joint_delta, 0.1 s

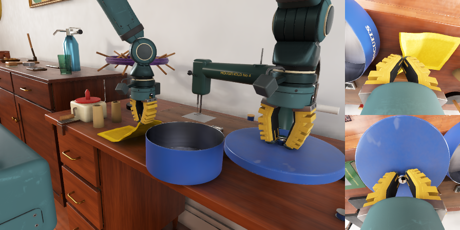R joints 10 34 -10 106 -23 37 -1, 517 -339 142, 0 0 -100, 0 100 0, 14. L joints -18 53 -10 103 -23 31 32, 537 58 83, 0 0 -100, 2 100 0, 1. Torso joints 102. Camera 90 -449 299, 72 63 -29, 66 -75 2

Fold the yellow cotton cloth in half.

R500499500500500500500489 L503498500501499499498501
